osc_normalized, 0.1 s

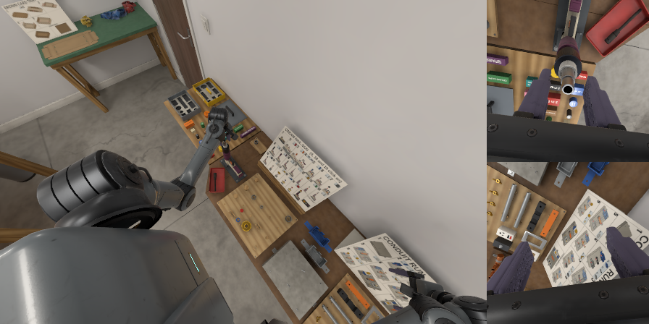R 510 -392 389, 0 0 -100, 74 67 0, 94. L 383 485 287, 0 0 -100, -100 -3 0, 43. Base. Camera 195 48 1053, 24 33 -91, 81 -59 0

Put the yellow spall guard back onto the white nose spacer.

[0.000, 0.000, 0.000, 0.000, 0.000, 0.000, -1.00, -0.009, -0.021, 0.060, 0.000, 0.000, 0.000, -0.44, 0.000, 0.000, 0.000]
